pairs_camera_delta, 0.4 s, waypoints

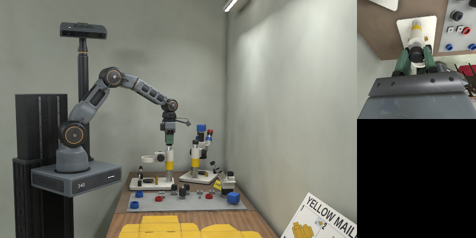R -49 116 1697, 0 100 9, 14 9 -99, 32. Base. Camera 1306, 1 -100 -9

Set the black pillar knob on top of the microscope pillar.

position x=+0 y=+0 z=+1 rotation rx=-0.1 ry=+50.7 rz=+4.5 grip=-32 | base forward=+0 left=+0 turn_left=+0.0
